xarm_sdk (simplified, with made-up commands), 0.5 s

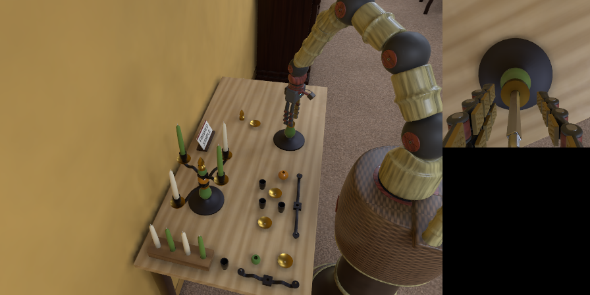R 459 -458 142, 0 0 -100, -33 -94 0, 53. Base. Camera 291 799 1177, 28 -66 -70, -94 -35 -5
arm.set_servo_cartesian([459.3, -458.2, 142.2, -180.0, -0.1, -19.3])
arm.set_gripper_position(342)
base.move(0.0, 0.0, 0.0)

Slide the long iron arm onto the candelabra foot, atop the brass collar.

arm.set_servo_cartesian([459.9, -457.9, 239.2, -180.0, -0.1, -19.3])
